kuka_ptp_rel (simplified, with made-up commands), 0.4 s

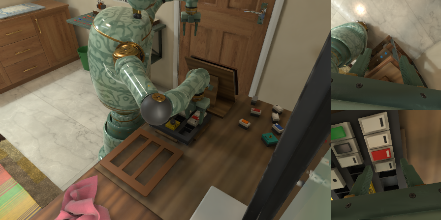R joints 105 70 -102 135 -128 97 159, 384 -275 76, 1 1 -100, 84 -54 0, 57. L joints 148 74 -114 130 -110 120 -77, 380 319 242, 0 0 -100, 100 0 0, 57. Torso joints 216. Base. Camera 290 -1022 740, -4 77 -64, 100 4 -1

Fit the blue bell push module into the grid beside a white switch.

R: PTP_REL {A1 3.52, A2 -3.61, A3 2.11, A4 -12.32, A5 5.77, A6 -4.17, A7 -34.75}
